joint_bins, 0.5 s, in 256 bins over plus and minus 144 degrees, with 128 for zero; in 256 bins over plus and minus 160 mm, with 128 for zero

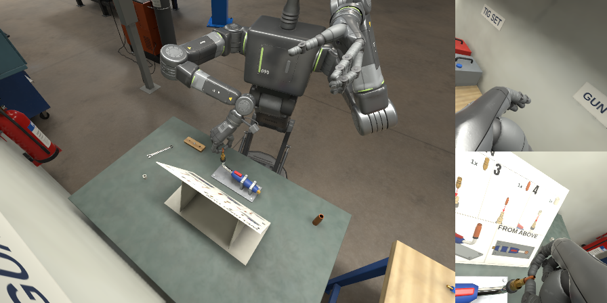R joints 95 21 -107 114 60 -99 134, 421 -84 182, 1 1 -100, 77 -64 0, 0, tips 17 36 106, 20 54 108, 6 45 63, -10 43 56, -22 41 51. L joints 89 25 -30 115 29 -112 116, 490 151 658, 76 -56 -31, -60 -80 -4, 96, tips 15 12 123, 21 -106 124, 4 -106 125, -13 -107 122, -28 -104 102. Torso joints 381. Base. Camera 916 159 878, -57 -25 -79, -42 91 1

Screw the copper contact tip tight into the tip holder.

131 131 125 133 125 135 120 12 126 120 130 128 136 131 128 128 128 128 128 128 128 128 128 129 128 128 127 128 128 128 255 128 128 128 128 128 128 128 128 128 128 128 128 128 128 128 123 128 128 128
